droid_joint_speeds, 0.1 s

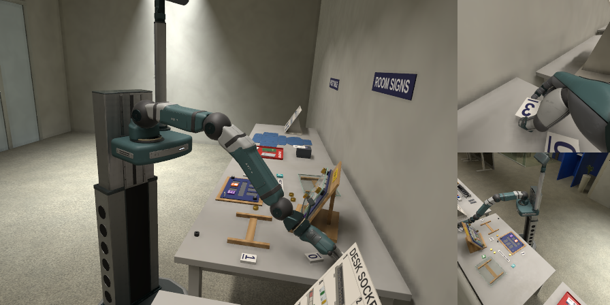R joints -7 84 54 -17 62, 853 140 35, 46 60 -65, 79 -61 1, 30, tips 15 14 124, 15 75 125, 6 44 69. Torso joints 766. Base. Camera 1064 -755 606, -58 76 -28, 79 62 5

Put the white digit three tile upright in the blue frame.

[0.05, -0.66, 1.32, -0.67, -0.03, 0.84, 0.000, 0.000, 0.000, 0.001, -0.009, 0.000, 0.000, 0.000, -0.010, 0.000, 0.000, 0.000, 0.00]
